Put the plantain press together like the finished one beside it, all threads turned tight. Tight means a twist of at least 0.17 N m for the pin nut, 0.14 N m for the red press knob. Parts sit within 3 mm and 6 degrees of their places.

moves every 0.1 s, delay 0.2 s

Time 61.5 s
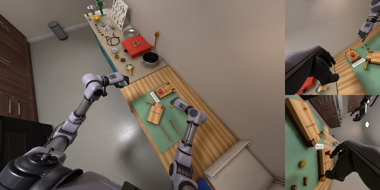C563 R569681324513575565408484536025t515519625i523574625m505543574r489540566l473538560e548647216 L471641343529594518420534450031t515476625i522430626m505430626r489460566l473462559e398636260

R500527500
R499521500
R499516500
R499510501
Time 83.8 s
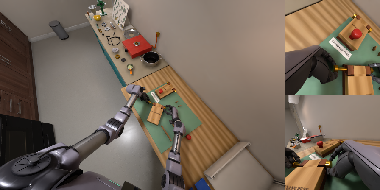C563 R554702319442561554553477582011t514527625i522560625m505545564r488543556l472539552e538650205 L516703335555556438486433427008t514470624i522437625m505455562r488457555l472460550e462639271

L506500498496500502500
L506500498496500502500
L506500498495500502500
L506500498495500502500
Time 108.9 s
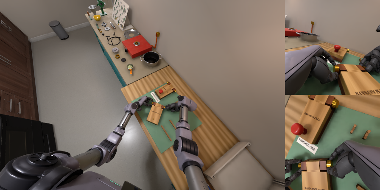C563 R553702319413549489538579548010t514529625i522563626m505544564r488542556l473539552e551633241 L522703332578562493476519405010t514472624i522437626m505456564r488459557l472461551e452650242

R497499495543500483500t500499500i500502500 L502499504463500516500t500502500i500499500
R497499494546500481500t500497500i500503500 L503500505456500520500t500503500i500497500
R497499495546500481500i500503500 L502501506452500522500t500503500
R498499497539500484500t502500500i500497500m500500510r500498509l500499507 L502501505456500520500t501496500i500501500m500500510r500501509l500501508
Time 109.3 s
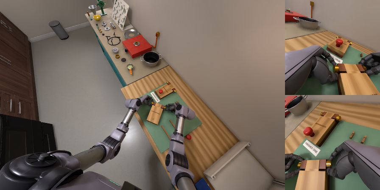C563 R553703319426565517550538578012t513527624i522565625m505544564r488542557l473538552e539646218 L523703332567566465475475406012t514473624i522435626m505457564r488459557l473461552e461646254

R500500498529501489500t502508499i499493499m500500509 L501500505465500516500t502495499i500505499l500501507
R500501498516501494500t503516497i499486496m500500505r500500504l500500503 L500500502479500510500t502488498i499512497m500500505r500500505l500500504
R500501499500501500500t502520495i498484494m500500497r500500497l500500498 L500499500500500500500t502483495i498517494m500500497r500499498l500500498
R500500501488500506500t502517495i499484494m500500497r500500497 L499499498519500492500i499515495m500500497r500500497
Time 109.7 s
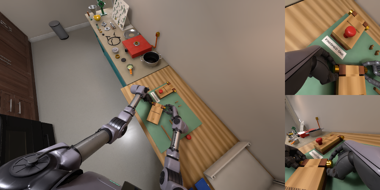C563 R553702319439563548553487584010t515528624i522563625m505543572r489540565l473537558e536650206 L523703333552551431489425435010t514472624i522436625m505457573r489461565l473462558e469632277

R501499503475500511500t502517495i499483494m500500497r500500497l500500498 L499499496533500486500t502491498i500508498m500500497r500500497l500500498
R503500504464500515500m500500497r500500497l500500498 L499498495543500482500t502490498i499510497m500500497r500500497l500500498
R503501505456500518500l500500498 L498498495547500479500t502488497i499512496l500500498
R503502505452500520500t503516495i499485494m500500498r500501498l500500498 L498499494547500479500m500500497r500500498l500500498
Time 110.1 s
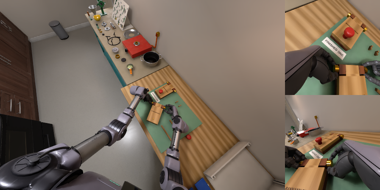C563 R553702319433566534553511584008t513531624i522562625m505543569r489540561l473538555e537647214 L523703333558562448481448417008t514470624i522437625m505457569r489460561l473462556e463644258

R502502504455500518500t501507498i499494498m500500501r500501500l500501500 L498500496539500483500t501495498i500506498m500500501r500499500l500499500
R502502503464499514500t500501500i500501500r500500502l500500501 L499501497529499487500t500501500i500499500m500500502r500500502l500500501
R501501501t501500500i500502500 L499501499r500500502
R501499499504499498500 L500500500497500500500t500501500i500499500
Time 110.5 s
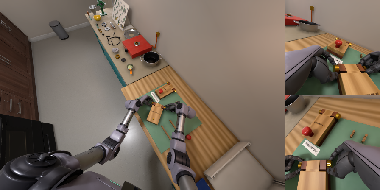C563 R553703319416554496542570558009t513529624i522562625m505543567r488541559l473538554e550635239 L523702332575565486474509404008t514470624i522437625m505457567r489459559l473462554e453649242

R498500496524500489500t501500499i500501500 L501499501481501508500t500501500
R497499495538500483500t500499499i500502500 L501500503467500514500t500502500i500498500
R497498495545500481500t500497499i500504500 L502500505459499518500t500503500i500498500
R497498495548500481500t500497500 L502500506452499521500i500498500
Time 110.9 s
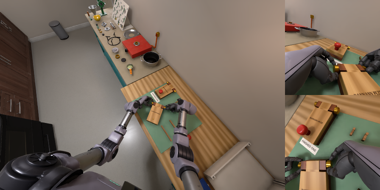C563 R553703319419558501545561565011t514528624i522564625m505543568r489540560l473538555e544642228 L523703332573565480474500404011t514472624i522435626m505457569r489460561l473462555e457648246

R498499496543500483500t502502501i500499501m500500506r500500506l500500505 L501502505453500521500t501498500i500503500m500500506r500500505l500500505
R499499497534501486500 L501500505461501518500t501496501i499505500
R500500498524501490500t502504501 L501500504470501514500
R500500498510501496500t501502500i500498500r500500501 L500500501487500507500t501500500i500501500
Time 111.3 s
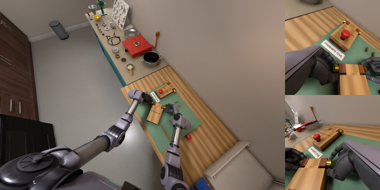C563 R553702319435565539553501585013t514527624i522566625m505543571r489540563l473537557e536649209 L523703333556557440483437424012t514473624i522434626m505457572r489460564l473462557e466637270

R501500501495501503500t500508498i499491497m500500499r500500499l500500499 L500499500509500497500t502495498i500507498m500499499r500500499l500500499
R499499501483500509500t501515496i499484495m500500497r500500497l500500497 L498500495525500490500t501492497i499509497m500500497r500500497l500500497
R500500503470500513500t502519494i499482493 L498499495537500484500t501489497i499510496
R502500505460500517500m500500497r500500497 L498498495546500480500t500487497i499512496m500500497r500500497
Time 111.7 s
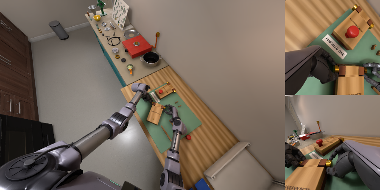C563 R553703319438564545554493584009t514530624i522563625m505543573r489540566l473538559e536649208 L523703333553555436486430429010t515472624i522437625m505456574r489460565l473462559e466638269

R503501505453500519500m500500497r500500497l500500498 L498499494549500479500t501486496i499513495m500500497r500500497l500500498
R503502504452500519500t503513496i499488496m500500498r500500498 L498500495545500480500t501489497i499510497m500500498r500500498
R503502504459500516500t501504499i500497499m500500501r500500501l500501500 L498500496536500484500t501498499i500503499m500500501r500500501l500499500
R502501502469499512500t501500500i500501501l500500501 L498500498525499489500t500501500i500499500m500500502l500500501
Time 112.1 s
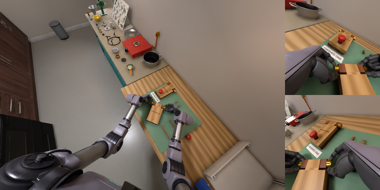C563 R553703319421561509548551571008t513530624i522561625m505543569r489540562l473538556e545641230 L523703332570567474474489404008t514470624i522438625m505457570r489460561l473462556e456648245

R501500500490499503500i500502501m500500502r500500502 L499500499508499496500t500501500r500500502
R500498499512499494500t501500500i500502500 L500500501491500503500t500502500
R497500494531500487500i500501500 L501500501475500510500i500499500
R497499495543500482500t500498500i500504500 L501500504463500516500t500502500
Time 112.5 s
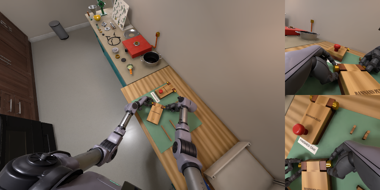C563 R554702320415551492540575553011t513528624i522563626m505543571r489540563l473538556e549636238 L523702332577563490475516405011t514472624i522436625m505457571r489460563l473462557e453649243

R497499494547500481500t500497500 L502500505456500520500i500499500
R497499495547500481500t501501500i500500501m500500503r500500503l500500503 L501501506452500522500t501501501m500500503r500500503l500500503
R498499496540500483500i500498500 L502501506455500520500t501497500i500503500
R499500497529501488500t502507499i500495499r500500501l500500502 L501500505464500516500t501496500i500504500
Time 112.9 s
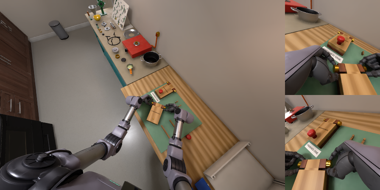C563 R553702319429566526552524582014t513526624i522567625m505543571r489540563l473538557e537648213 L523703332562564456477460411013t514474624i522434625m505457571r489460563l473462557e463643260

R500500498519501493500t502514497i499488496m500500498r500500497l500500498 L501500503475500512500t501500500i500499500
R501500499504501499500t503520494i499483494m500500497 L500499500497500503500t501494499i500505498m500500499r500500499l500500499
R501500501490501505500t502515496i499485495m500500497r500500497 L499499498516501494500t501489497i499510496m500500497r500500497l500500497
R500499502477500510500t502517495i499484495m500500497r500500497l500500498 L498500494530501487500t502485496i499514496
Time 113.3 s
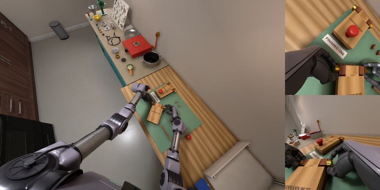C563 R553702319440563549553485584008t514531624i522564625m505543572r489540564l473538558e536649206 L523703333551550430490422438011t515472624i522435625m505457574r489460566l473462560e469632277

R502500504466500514500i499484494m500500497l500500498 L499499495542500482500t501485496i499514496m500500497r500500497
R503501504457500518500m500500497r500500497l500500498 L498499494547500479500t502483495i499515495m500500497r500500497l500500498
R503502504452500520500t504517494m500500497r500501497l500500498 L498500493548500479500m500500497l500500498
R503502504454500518500t504517495i499486495m500500497l500501498 L498501495541500482500m500500497r500500497l500500498
